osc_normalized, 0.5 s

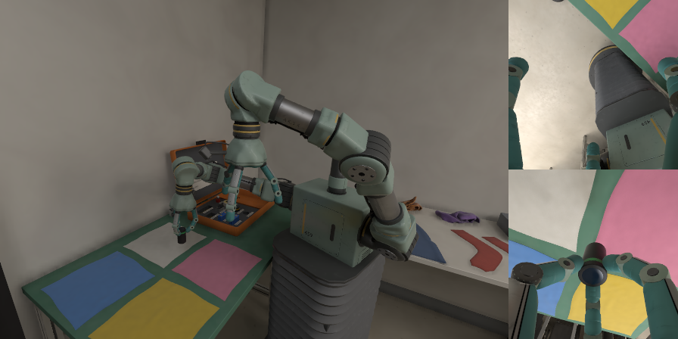R 460 -370 144, 9 -3 -100, -16 99 -5, 27, tips 0 -21 146, 18 10 146, -20 11 146. L 455 -2 396, 0 0 -100, 0 -100 0, 142, tips 0 82 147, 71 -41 147, -71 -41 147. Base. Camera 775 393 622, -63 -72 -28, -76 65 4

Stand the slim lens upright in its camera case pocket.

[-0.008, 0.007, 0.006, 0.000, 0.000, 0.000, 0.83, 0.000, 0.000, 0.000, 0.000, 0.000, 0.000, 0.000, 0.000, 0.000, -0.012, 0.010, 0.003, 0.000, 0.000, 0.000, -1.00, 0.000, 0.000, 0.000, 0.000, 0.000, 0.000, 0.000, 0.000, 0.000, -0.046, 0.219, -0.300]
